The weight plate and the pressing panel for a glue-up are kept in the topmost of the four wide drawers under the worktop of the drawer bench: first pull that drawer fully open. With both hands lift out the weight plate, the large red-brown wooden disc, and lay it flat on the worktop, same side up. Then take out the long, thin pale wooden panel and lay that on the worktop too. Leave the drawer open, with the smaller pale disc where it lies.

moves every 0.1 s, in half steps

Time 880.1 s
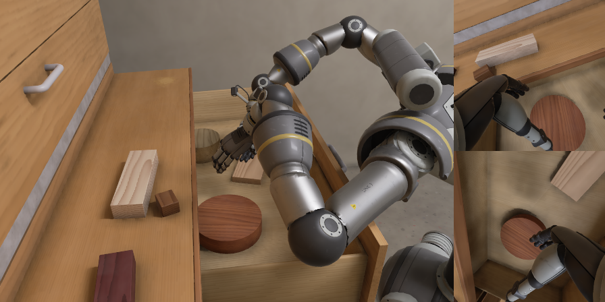C532 R501643487459517410501598518080t513489603i518589604m503589605r489590602l476588586e589580540 L498629450504592538596486524081t513510603i518411604m503410605r489410602l476412586e530616366

L487526500509476500500e504506498
R502496499 L491524496509478500500e504506496
L492526493508478498500e505510493
L490530494508478498500e505512493
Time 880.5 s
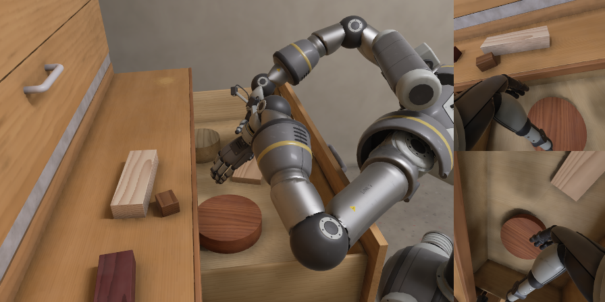C532 R501643487459516410501598518080t513489603i518589604m503589605r489590602l476588586e589580540 L496635449497590544590483540081t513510603i518411604m503410605r489410602l476412586e531618365

L490528494509480500500e508512494
L494526492509480500500
L496526491511480499500
L496528491510482497500
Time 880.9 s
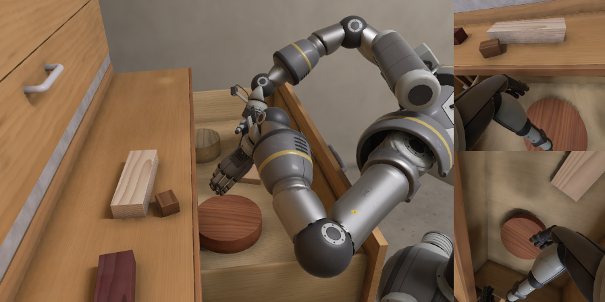C532 R501643487459516410501598517080t513489603i518589604m503589605r489590602l476588586e589580540 L494642448490586551582479553081t513510603i518411604m503410605r489410602l476412586e533620363

L496526491510482497500
L496524493508484498500
L498524492508484498500
L498524492510484497500
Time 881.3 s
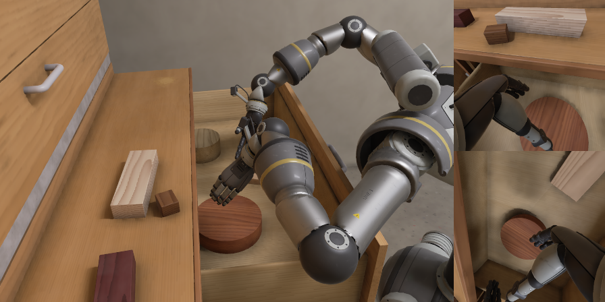C532 R501643487459516410501598518080t513489603i518589604m503589605r489590602l476588586e589580540 L493647446484582555574473562081t513510603i518411604m503410605r489410602l476412586e535622362

L501524493510486497500
L502522495509488500500
L502520495508488498500
L501518497508488498500
